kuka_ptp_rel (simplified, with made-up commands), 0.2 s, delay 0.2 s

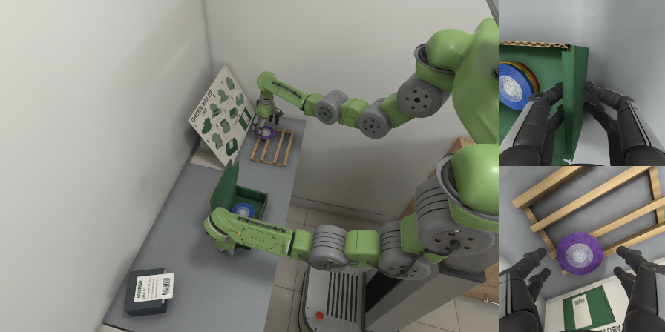R joints 29 30 32 28 36 -112 -56, 568 -462 62, -1 1 -100, 44 90 0, 105, tips 19 -60 146, 18 60 147, -18 60 147, -18 -61 147. L joints -2 7 41 44 50 -112 -53, 559 122 17, 0 -24 -97, 4 97 -24, 4, tips 18 10 146, 18 -11 146, -18 -11 147, -18 9 145. Torso joints 753. Base. Camera 366 562 1016, 17 -62 -77, -97 -26 -1

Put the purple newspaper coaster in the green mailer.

R: PTP_REL {A1 0.01, A2 0.08, A3 -0.06, A4 -0.06, A5 -0.02, A6 0.06, A7 -0.04}
R: GRIP(105.3)
L: GRIP(0.0)
